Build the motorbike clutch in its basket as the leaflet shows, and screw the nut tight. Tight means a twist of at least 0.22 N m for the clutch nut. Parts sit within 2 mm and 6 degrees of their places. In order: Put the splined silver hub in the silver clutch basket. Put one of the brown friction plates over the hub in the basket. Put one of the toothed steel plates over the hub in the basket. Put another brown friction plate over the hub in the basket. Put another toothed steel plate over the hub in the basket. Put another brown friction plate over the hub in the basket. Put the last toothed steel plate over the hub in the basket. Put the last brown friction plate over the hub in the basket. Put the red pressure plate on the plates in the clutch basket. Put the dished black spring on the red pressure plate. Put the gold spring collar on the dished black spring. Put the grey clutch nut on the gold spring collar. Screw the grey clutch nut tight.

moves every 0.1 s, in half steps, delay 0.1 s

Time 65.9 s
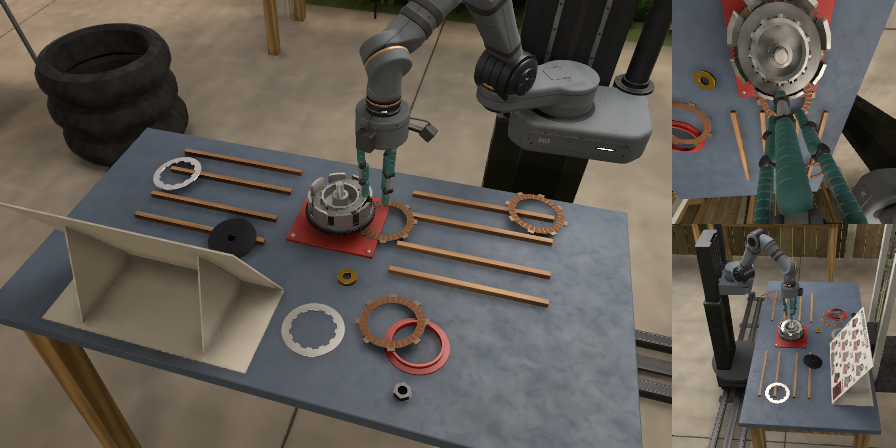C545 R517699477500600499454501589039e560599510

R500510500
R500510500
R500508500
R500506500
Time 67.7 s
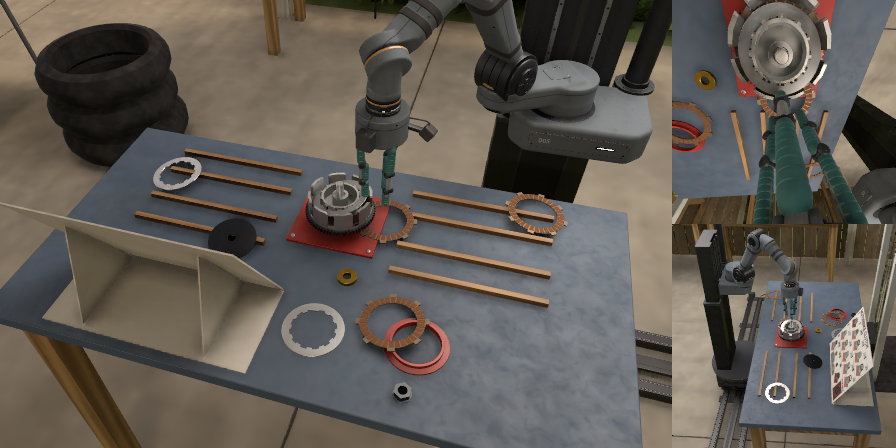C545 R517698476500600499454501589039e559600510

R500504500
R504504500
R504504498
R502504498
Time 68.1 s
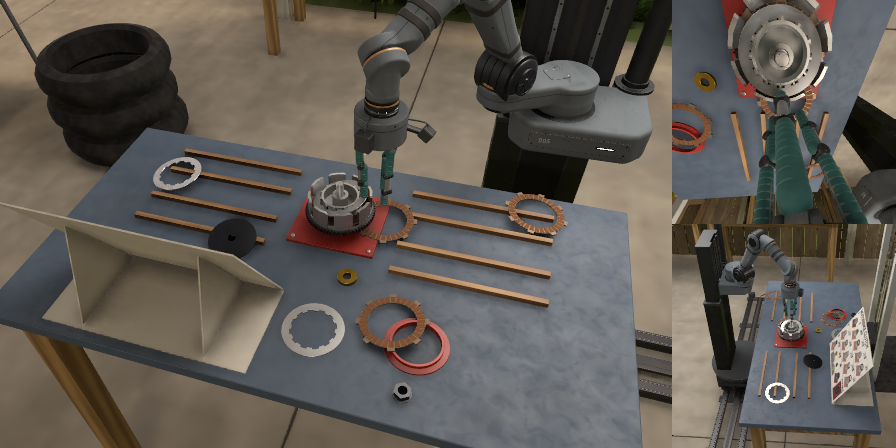C545 R516699476500600499454501589039e559600510

R504504498
R504504500
R504506500
R504506498
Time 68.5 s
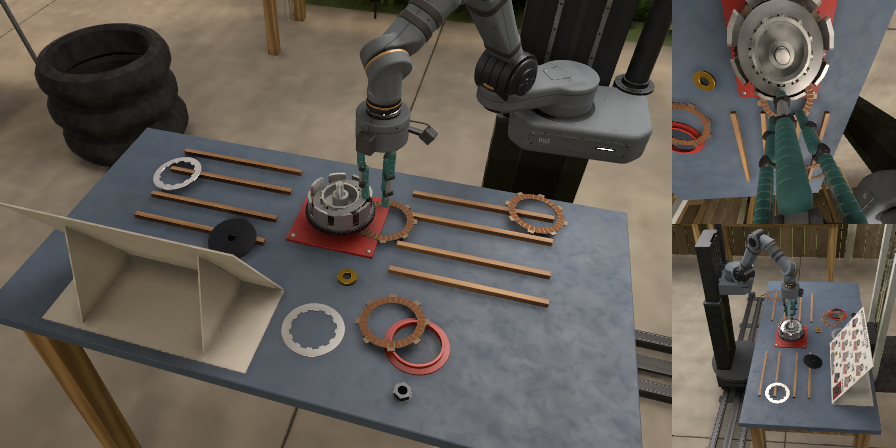C545 R517700476499600499454501589039e559600509

hold
hold
hold
hold
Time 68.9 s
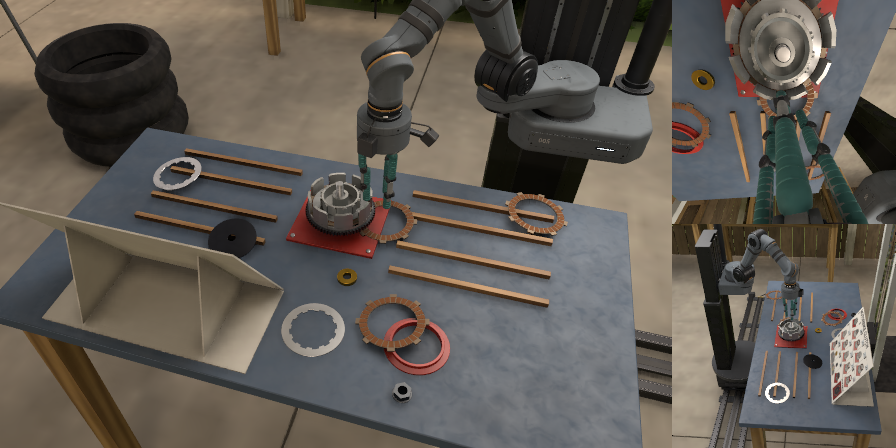C545 R518700476500600499454501589039e559600509

R500490502
R500482500
R500486500
R500494500
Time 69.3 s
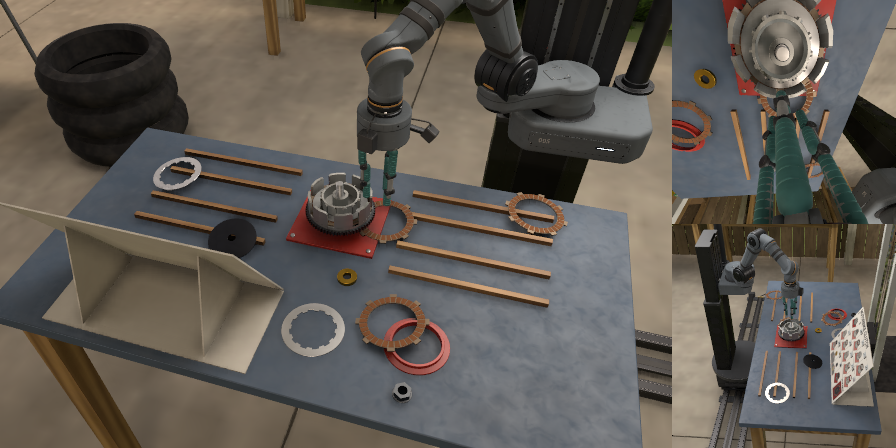C545 R518698476500600499454501589039e560599510

R498498500
hold
hold
hold
R514492504500490500500
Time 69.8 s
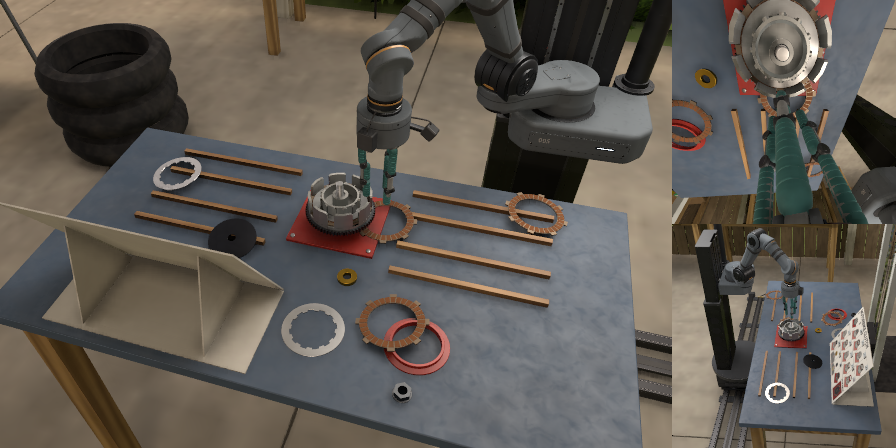C545 R518698476500600499454501589039e560599510

R530486508502480502500
R546492511502470502500
R554502511502464500504
R556508513504462500500
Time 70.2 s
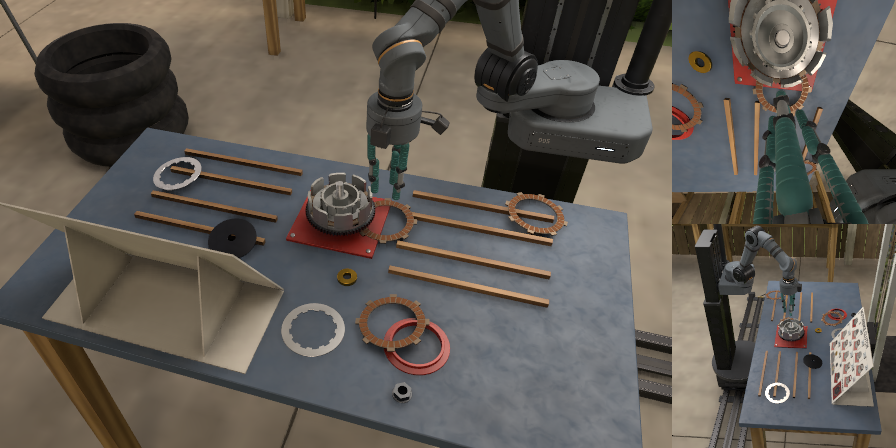C545 R523696477499600499442500582039e565597512

R554510513504462502500
R556510513502462500497
R556508513502462500500
R554508515504464500500
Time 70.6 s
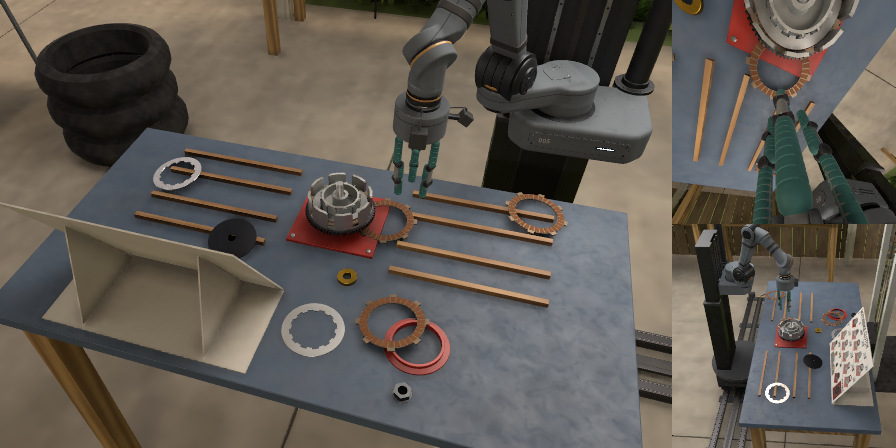C545 R536698480497600501421497561042e573594516

R556510513504464500500
R556510513502462500500
R556510513502462500500
R554510513504462500500
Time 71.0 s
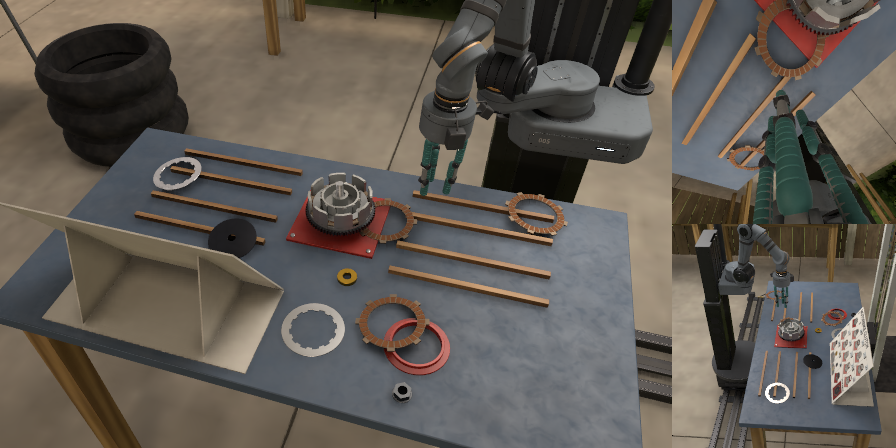C545 R548700483495600502407495536040e580592521

R554510513504462500500
R556510513502464500500e512498526
R556508513502464500500e504500530
R556508515502462500500e502500524
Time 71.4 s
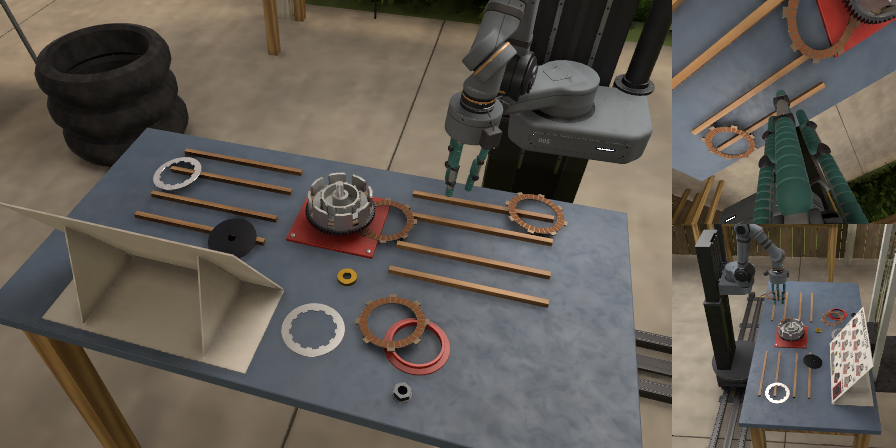C545 R560702486493600502401493508040e585591526

R556510513504462498500e502500520
R556510513504462498500e502500516
R556510513502464498500e502500514
R556510513502464500500e502500512
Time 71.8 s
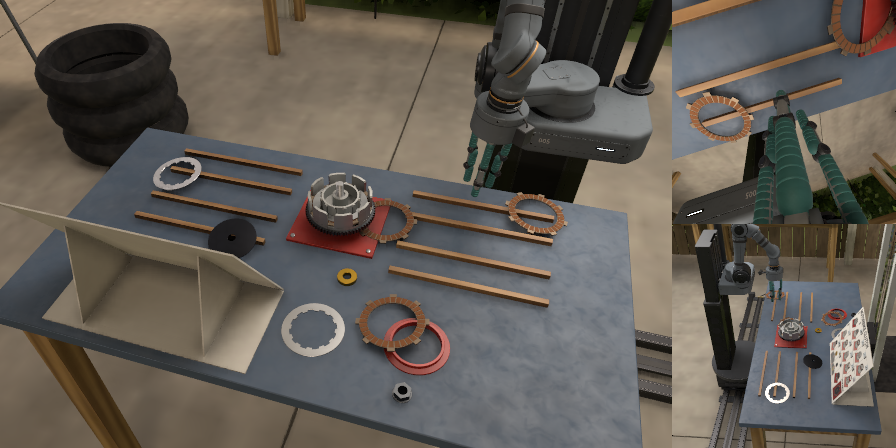C545 R572704489491600502403492478040e585591530

R556510513502462500500
R556510513502462498500
R558510513504464498500
R558510513504464498500
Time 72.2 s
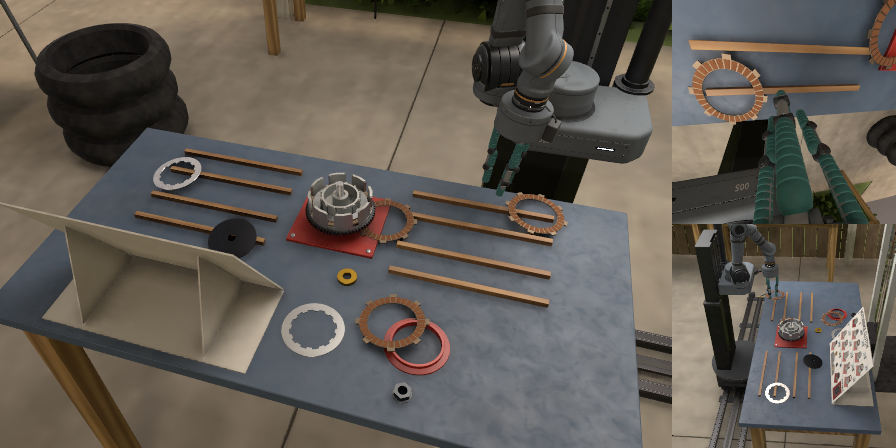C545 R586707492489599501415491448040e587591532

R556510513502464498500e518506500
R550510513502466498500e522506500
R544510513502472498500e520506496
R530514504502482498500e514506492
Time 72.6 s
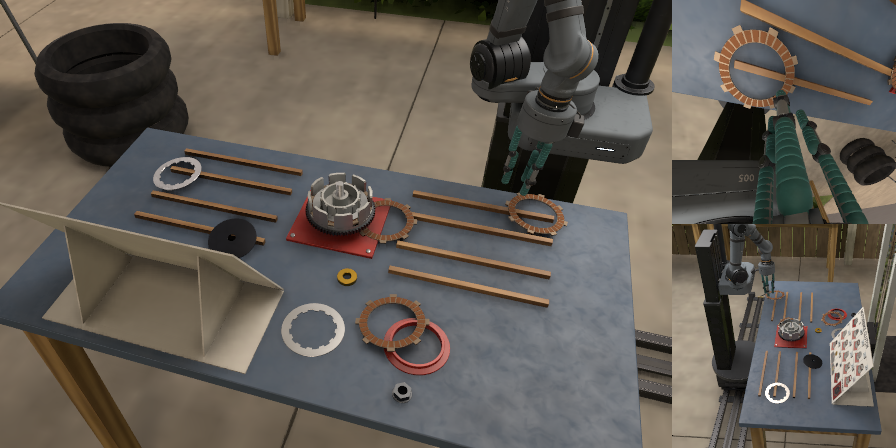C545 R596708495488599500430491429040e590592532

R516516500502492498500e512506490
R506510500e508504494
R502506500500500498500e504502500
hold
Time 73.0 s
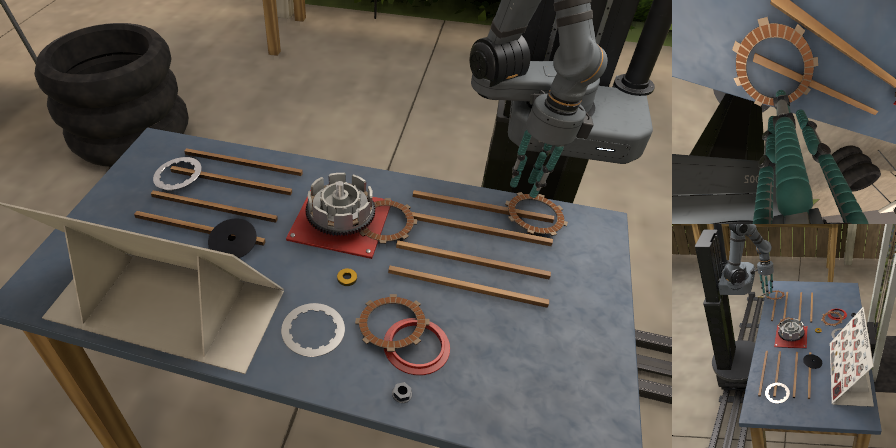C545 R600711495488599500436492423040e593593530

hold
hold
hold
hold
hold
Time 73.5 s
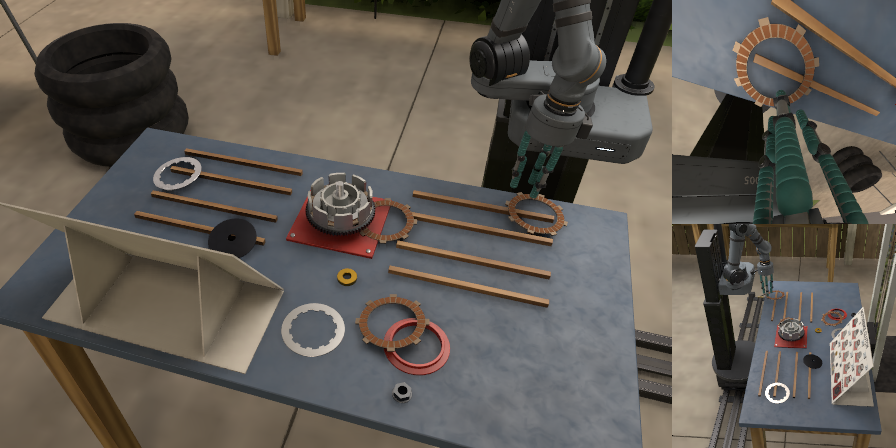C545 R600712495489599500436493423040e593593530

hold
R496518502
R494534502502498500500
R494532500
R496520500
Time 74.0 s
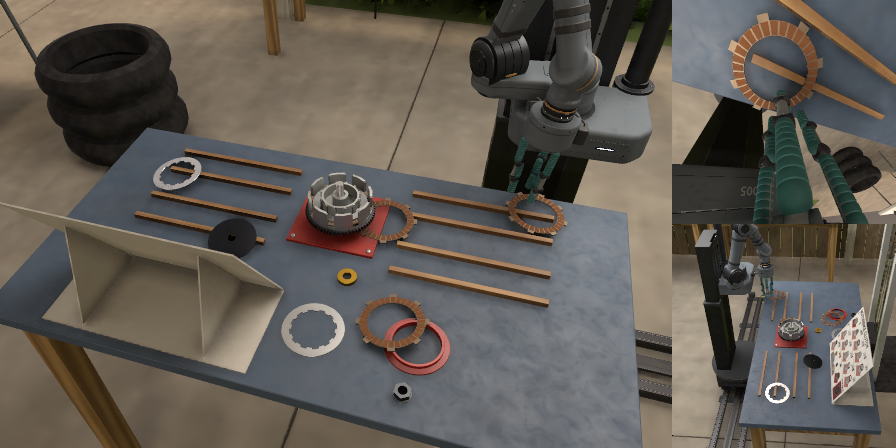C545 R599716495489599501437494423040e594594527

R498510500e508508502
hold
R500502502
hold
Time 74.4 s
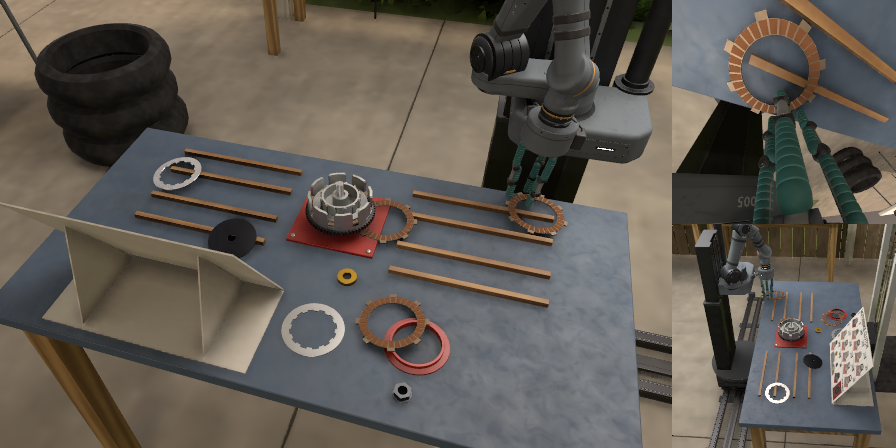C545 R599718495489599501437493423040e596596525

R500500500500500502469
hold
hold
hold
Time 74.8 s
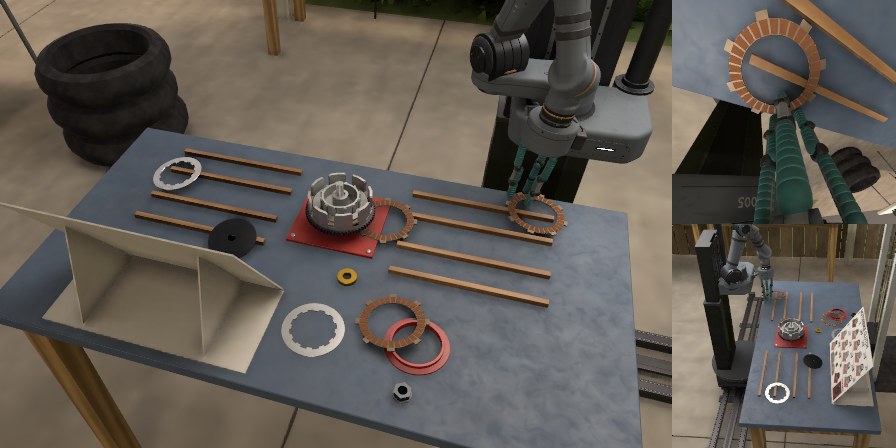C545 R599718495488599500437493423027e596596525

hold
hold
hold
hold
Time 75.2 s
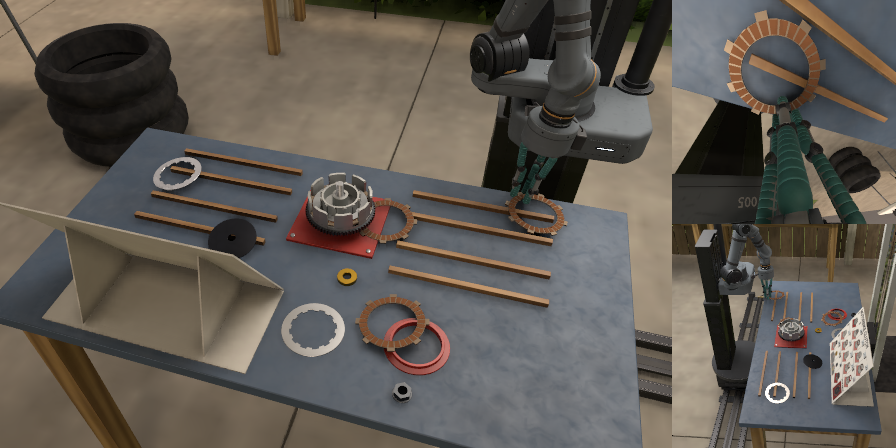C545 R599718495488599500437493423020e596596525

hold
hold
R496472500
R490444500
R466432500500500498500
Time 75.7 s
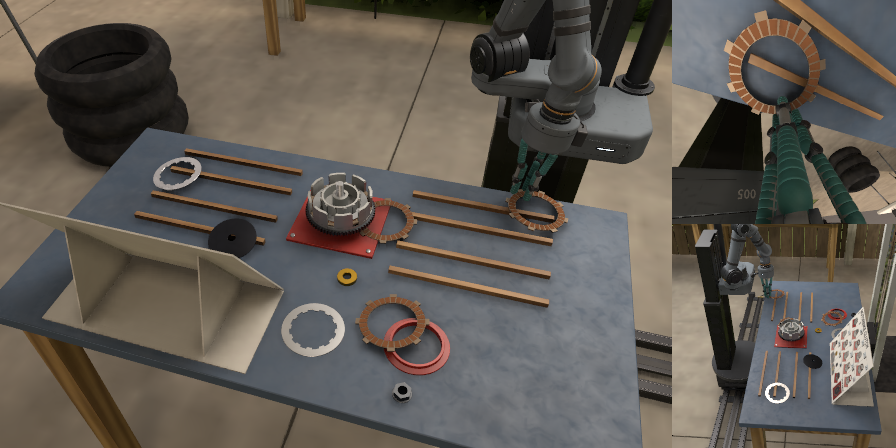C545 R598714495488599500437493423019e595595527

R438432497500498498500
R416444497
R404460497500498500500
R398470497500496500500
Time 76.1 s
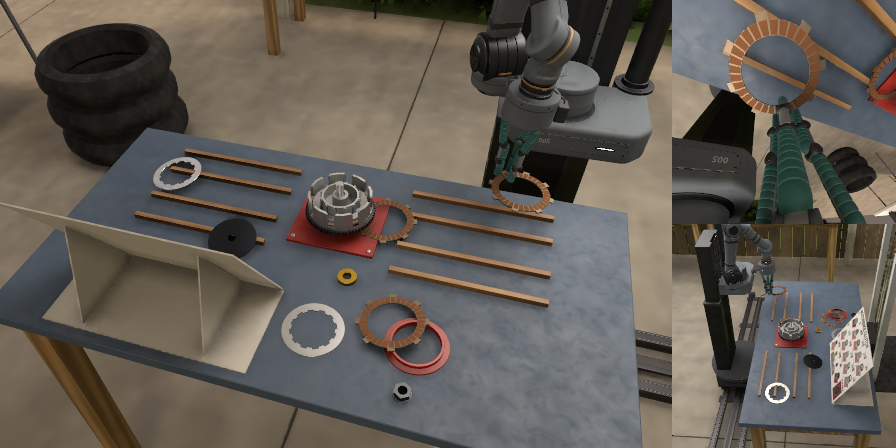C545 R584701495492600500438495422019e587591541

R396472499
R396474499500498502500
R396474499500496502500
R396474499500496500500
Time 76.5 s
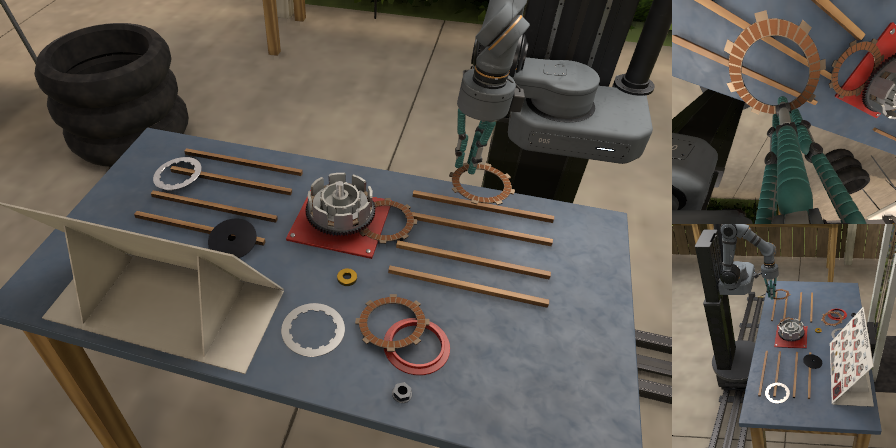C545 R562695494494600499440496420019e585591543

R396474499500496500500
R394474499
R396474499500498500500
R396474497500496500500
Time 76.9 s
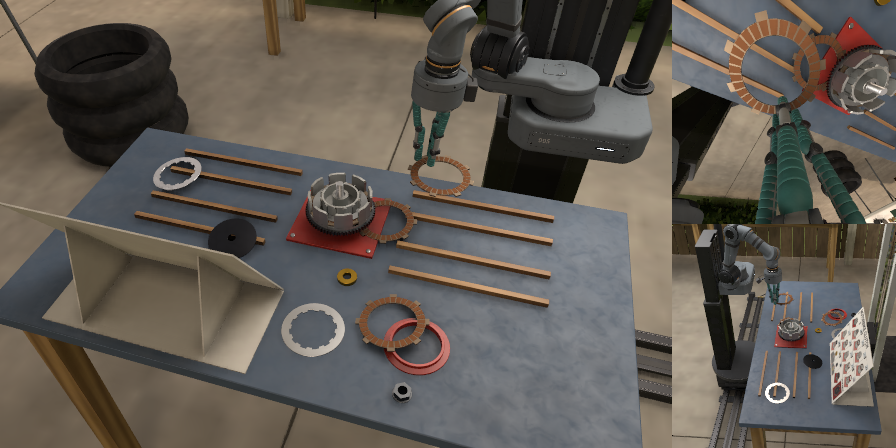C545 R540689494496600499442497419019e578593539

R396476497502496500500
R396476499502496500500e438526473
R396480499500498500500
R396486499498498500500
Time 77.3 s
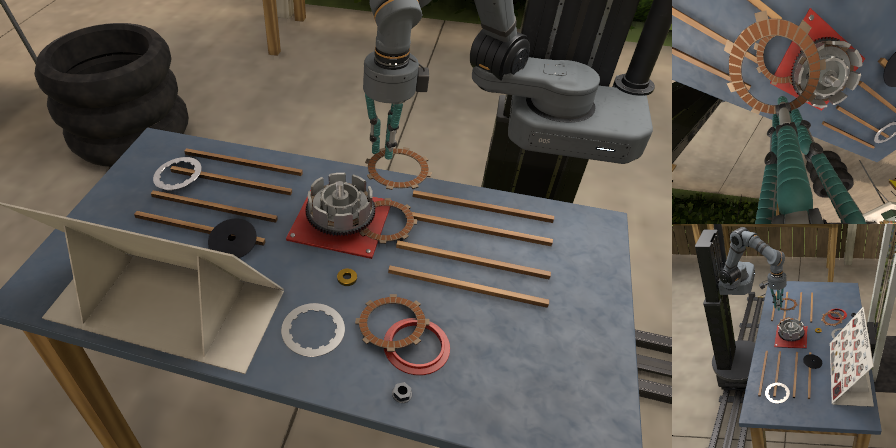C545 R518684494498600500444499417019e565597532

R396496497500496500500
R402518497500496500500
R414540499500498500500
R442556499
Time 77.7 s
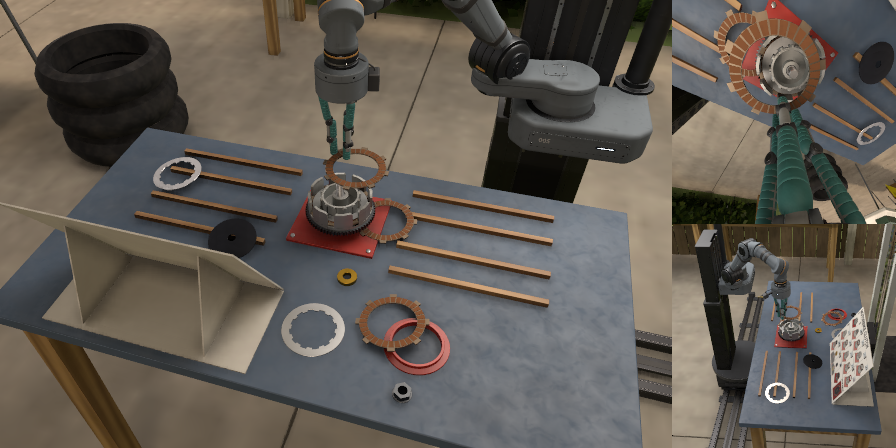C545 R496685493501600499446500416019e549606524

R470560498
R490544498
R500526500
R500514500
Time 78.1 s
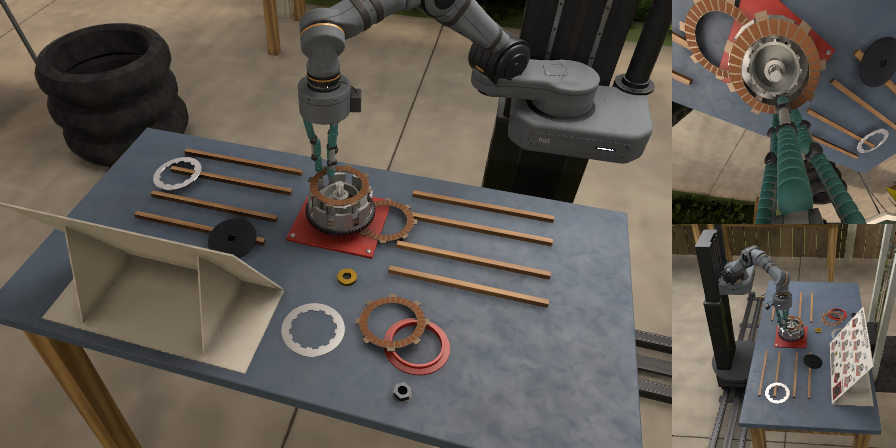C545 R490696493500600499446499416019e541612522

R500506500
hold
hold
R500500500
hold
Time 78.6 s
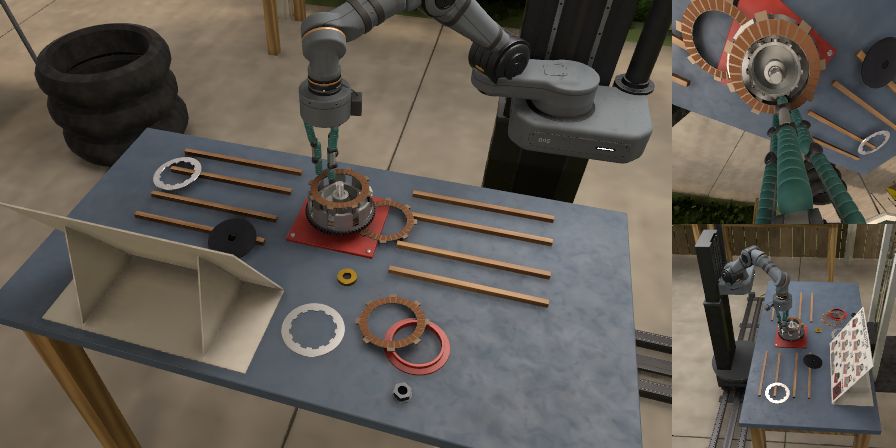C545 R490697493500600499446499416019e541613522

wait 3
R500508500500498500500
R500516500
R500514500
R500508500
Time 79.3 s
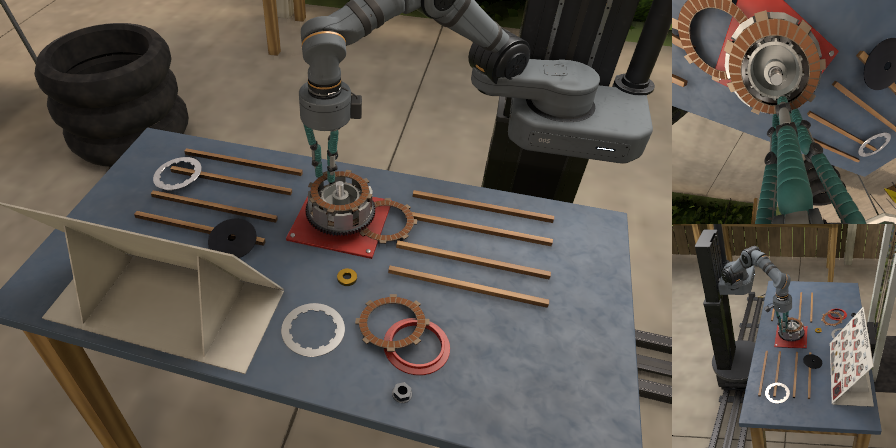C545 R490699493500600499447499415019e541613522

hold
hold
hold
R500500500500500500516
hold
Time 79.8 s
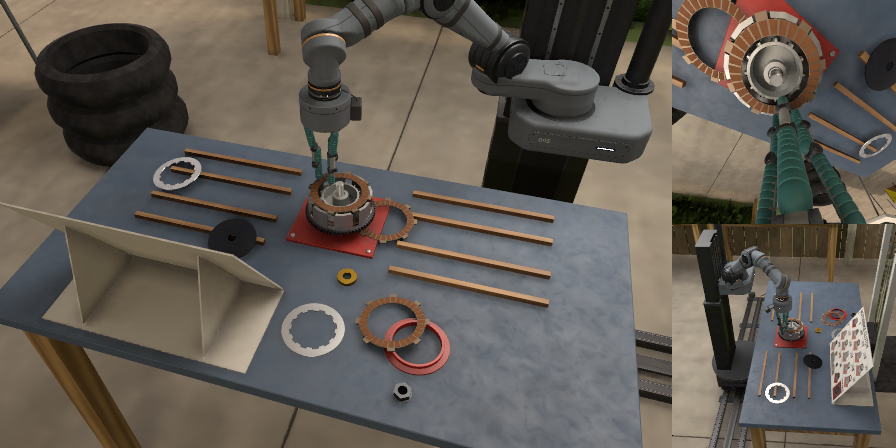C545 R490700493500600499447499415019e541614522

hold
hold
hold
hold
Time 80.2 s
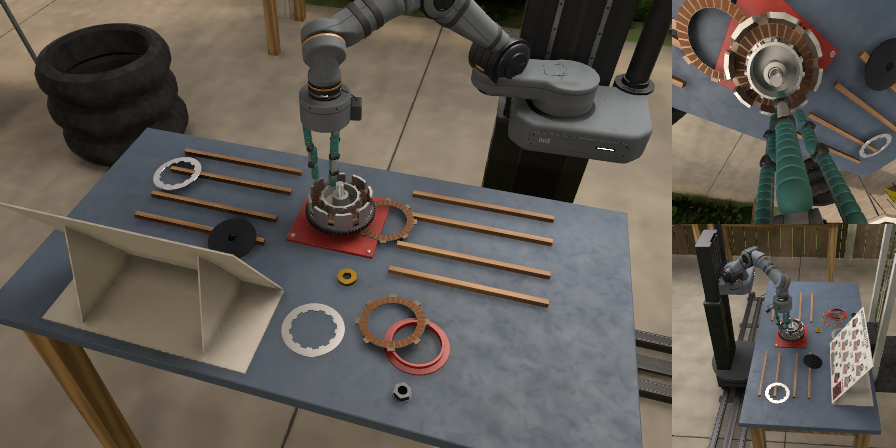C545 R490700493500600499447499415035e541614522

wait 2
R504484508
R506472516
R506476520
R504488516
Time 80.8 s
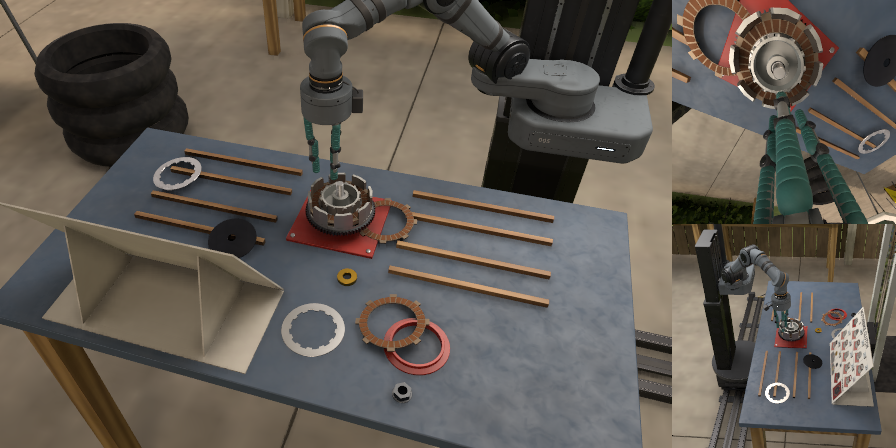C545 R491696495500600499447499415036e542612523

R502496508
R502498504
hold
hold
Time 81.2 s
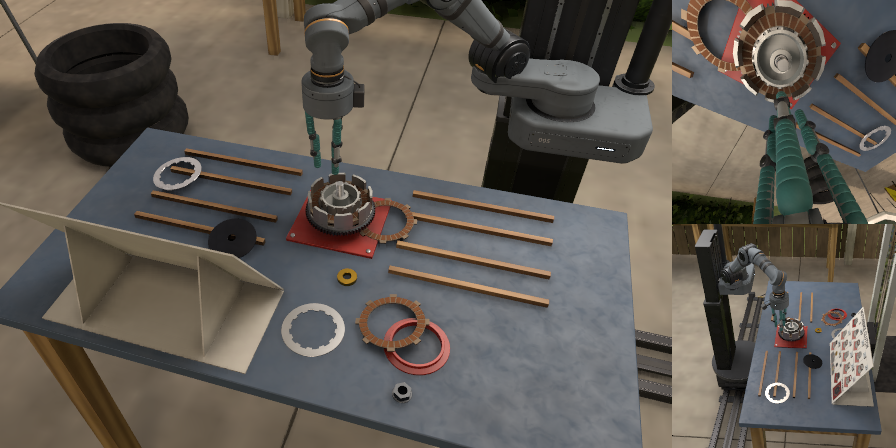C545 R492695497500600499447499415036e543610525

hold
hold
B500494500
B500484500
B499472500
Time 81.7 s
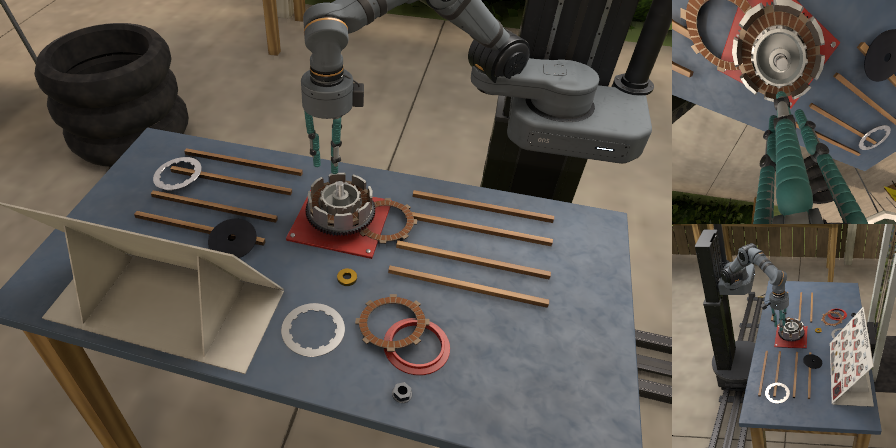C545 R491695497499600499447499415036e542610525

B498462500
B499453500
B499445499
B498440499
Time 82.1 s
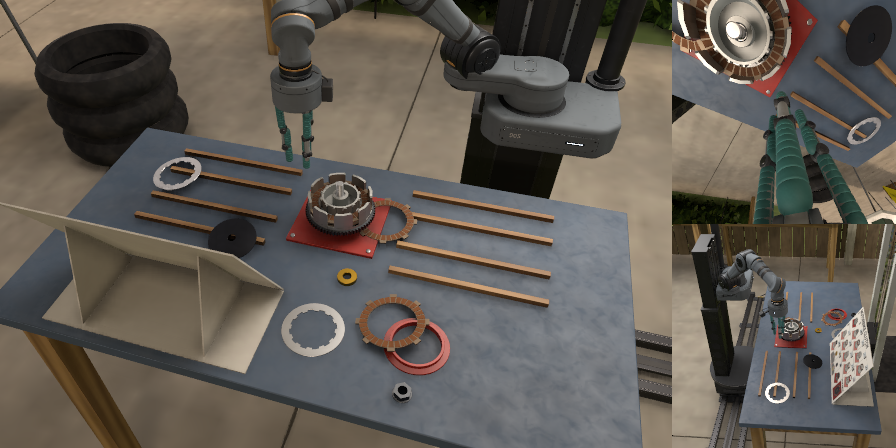C545 R473695503500600499447499415036e527610530

B498437500
B498435500
B498435500
B498438499
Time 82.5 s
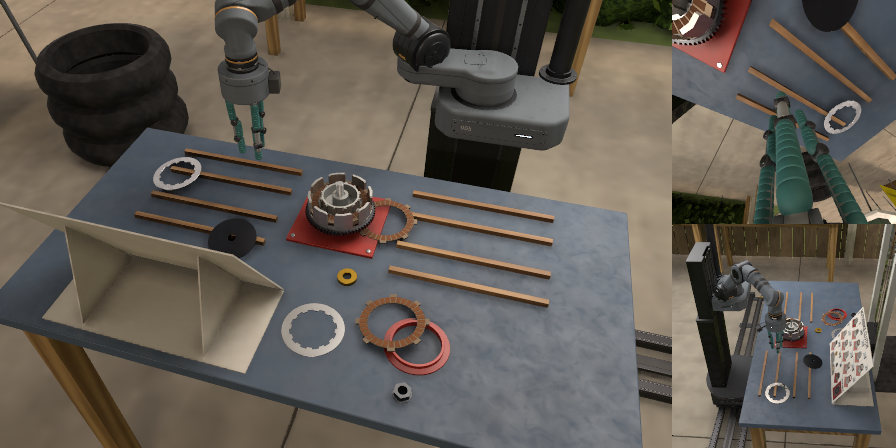C545 R446695511500600499447499416036e501610538

B499442499
B499449500
B498456500
B499466500
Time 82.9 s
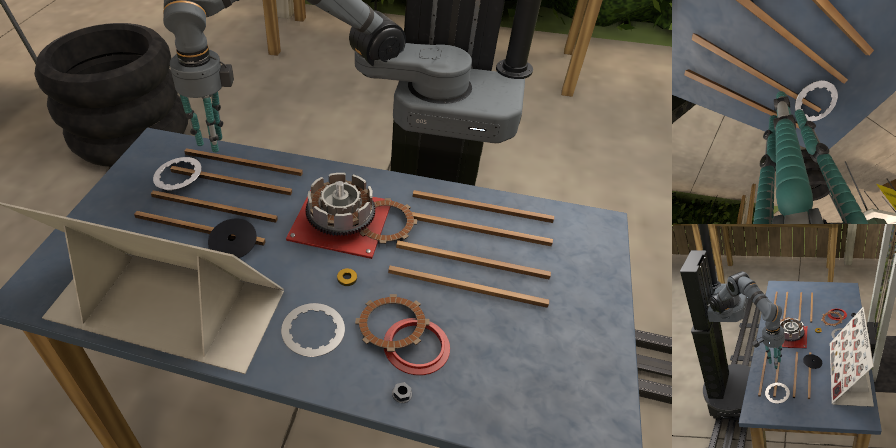C545 R422695519500600499446499416036e476610546

B500477500
B500488500
hold
hold
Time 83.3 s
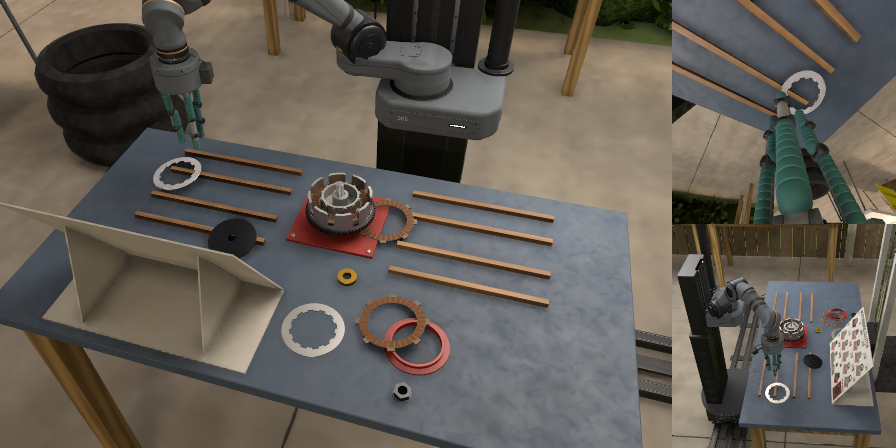C545 R414695521500600499446499416036e465611549

hold
hold
hold
hold
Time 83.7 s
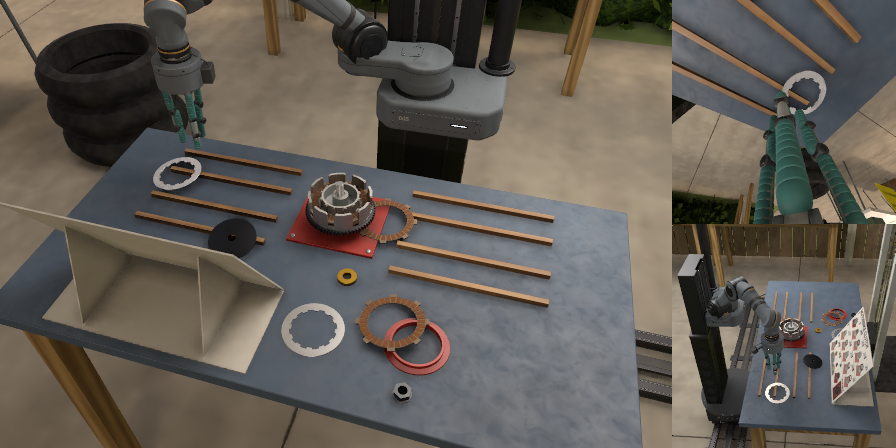C545 R414695521500600499446499416036e466610549

hold
R496494500500510500500
R492492500502520498500
R488500500502528498500
R486512500502534498540
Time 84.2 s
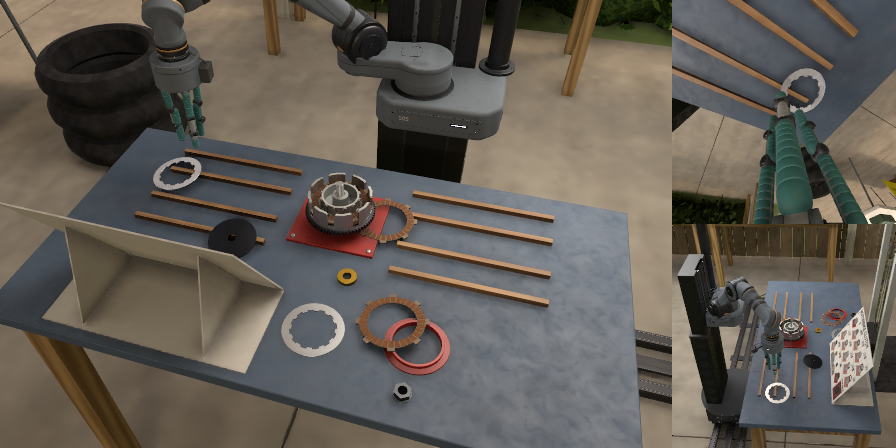C545 R413694521500600500440500420036e465611548

R484516502502536498540
R484518502502536496540
R484518500502538496540
R484520500502538498540
